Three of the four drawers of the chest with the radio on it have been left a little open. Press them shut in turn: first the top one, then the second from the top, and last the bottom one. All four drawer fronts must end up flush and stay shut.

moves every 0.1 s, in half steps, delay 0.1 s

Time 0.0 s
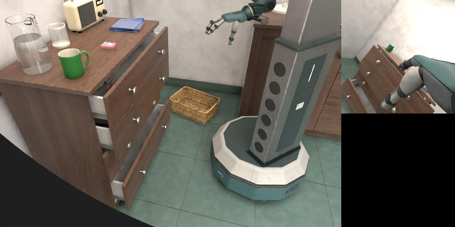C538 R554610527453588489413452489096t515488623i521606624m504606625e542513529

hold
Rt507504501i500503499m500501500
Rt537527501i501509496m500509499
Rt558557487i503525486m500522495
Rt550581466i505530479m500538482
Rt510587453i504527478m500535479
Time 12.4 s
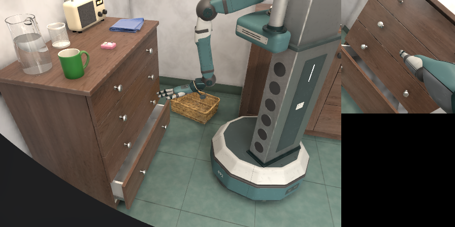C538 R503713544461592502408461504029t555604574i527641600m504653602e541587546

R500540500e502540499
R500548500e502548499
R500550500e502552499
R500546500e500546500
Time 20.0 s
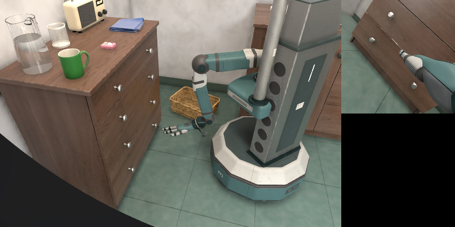C538 R508776543462592501408462503030t555604574i526641600m504656599e538652546

hold
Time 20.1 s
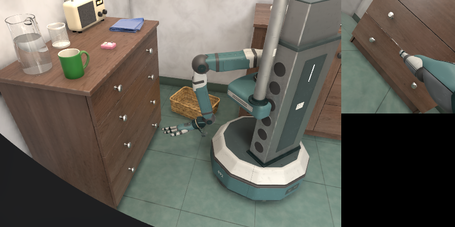C538 R508776543462592501408462503030t555604574i526641600m504656599e538652546

hold
hold
hold
hold
hold
hold
hold
hold
hold
hold
hold
hold
hold
hold
hold
hold
hold
hold
hold
hold
hold
hold
hold
hold
hold
hold
hold
hold
hold
hold
hold
hold
hold
hold
hold
hold
hold
hold
hold
hold
hold
hold
hold
hold
hold
hold
hold
hold
hold
Ri500500499
hold
Ri500500499
Ri501504495
hold
hold
hold
Ri500503496
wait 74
Ri500500499
hold
hold
Ri500504495
done
